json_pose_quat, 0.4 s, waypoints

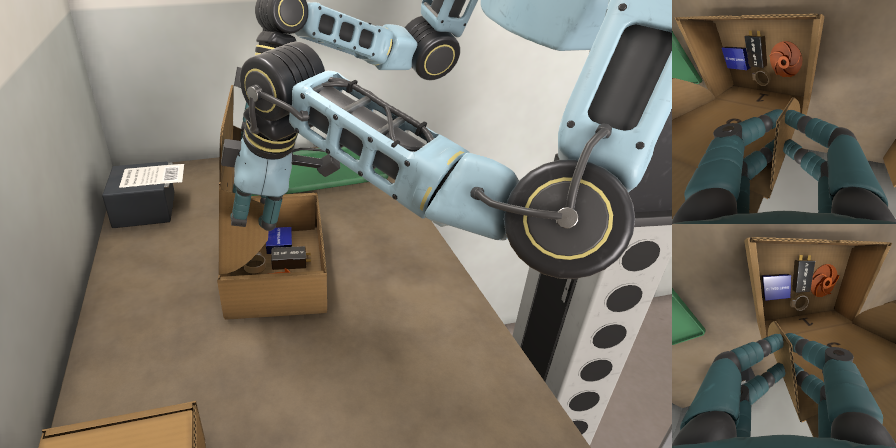R 462 -119 176, 25 31 -92, -2 95 31, 0, tips 19 -6 127, 19 6 129, -19 8 129, -19 -5 128. L 461 90 176, 26 -30 -92, 1 95 -31, 0, tips 19 7 127, 19 -6 128, -19 -7 129, -19 5 127. Base. Camera 393 693 554, -7 -83 -55, -100 8 -1
{"right": {"position": [0.462, -0.119, 0.176], "rotation": [0.126, 0.009, 0.979, 0.159], "gripper": 0.000, "thumb": [0.019, -0.006, 0.127], "index": [0.019, 0.006, 0.129], "middle": [-0.019, 0.008, 0.129], "ring": [-0.019, -0.005, 0.128]}, "left": {"position": [0.461, 0.090, 0.176], "rotation": [0.129, -0.016, 0.979, -0.154], "gripper": 0.000, "thumb": [0.019, 0.007, 0.127], "index": [0.019, -0.006, 0.128], "middle": [-0.019, -0.007, 0.129], "ring": [-0.019, 0.005, 0.127]}, "base": [0.000, 0.000, 0.000]}

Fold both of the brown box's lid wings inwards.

{"right": {"position": [0.426, -0.102, 0.146], "rotation": [0.333, -0.004, 0.927, 0.171], "thumb": [0.019, 0.012, 0.116], "index": [0.019, -0.028, 0.102], "middle": [-0.019, -0.027, 0.102], "ring": [-0.019, 0.027, 0.103]}, "left": {"position": [0.425, 0.102, 0.146], "rotation": [0.335, 0.002, 0.927, -0.169], "thumb": [0.019, -0.012, 0.116], "index": [0.019, 0.026, 0.103], "middle": [-0.019, 0.025, 0.102], "ring": [-0.019, -0.024, 0.106]}}
